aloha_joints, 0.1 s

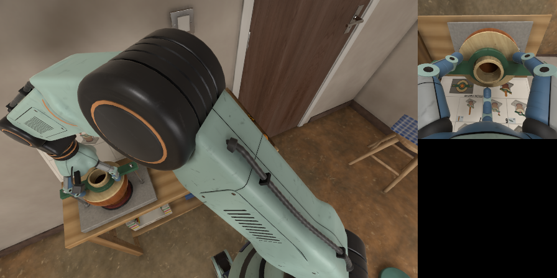R joints -45 34 84 -8 58 -14, 391 394 166, 0 -4 -100, 44 89 -3, 98, tips 0 -56 147, 50 29 147, -49 28 146. Torso joints 285. Base. Camera 39 183 706, 54 -22 -82, -38 -93 0
[-0.793, 0.601, 1.464, -0.135, 1.018, -0.247, 0.69, 0.000, -0.056, 0.147, 0.050, 0.029, 0.147, -0.049, 0.028, 0.146, 0.285, 0.000, 0.000, 0.000]

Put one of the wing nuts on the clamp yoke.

[-0.774, 0.536, 1.496, -0.142, 0.997, -0.281, 0.63, 0.000, -0.051, 0.147, 0.045, 0.026, 0.147, -0.043, 0.025, 0.146, 0.285, 0.000, 0.000, 0.000]
